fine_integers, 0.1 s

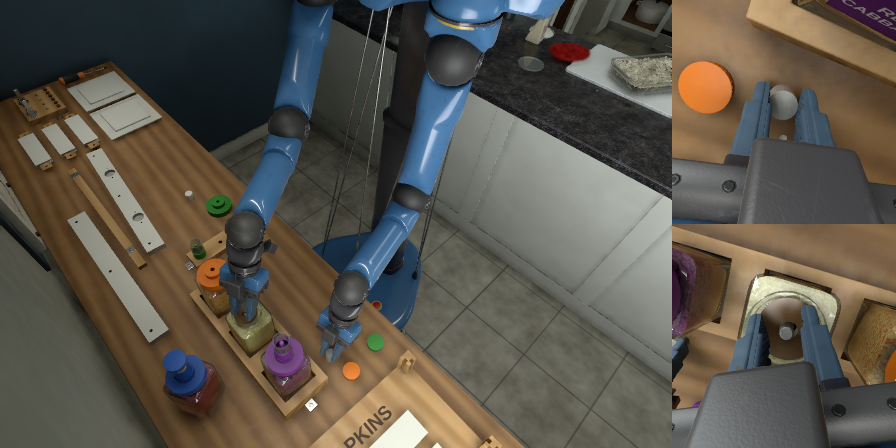R 656 182 1042, 31 15 -94, 44 -90 0, 28. L 535 345 897, 34 7 -94, 20 -98 0, 23. Base. Camera 804 640 1913, -43 -45 -78, -74 68 1
65583,18172,104166,-29400,-6803,-5177,2845,53524,34511,89669,-30432,-3153,-5378,2314,0,0,0

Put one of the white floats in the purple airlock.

65554,18195,104140,-29394,-6804,-5194,2219,53532,34516,89664,-30429,-3153,-5391,2072,0,-2,0
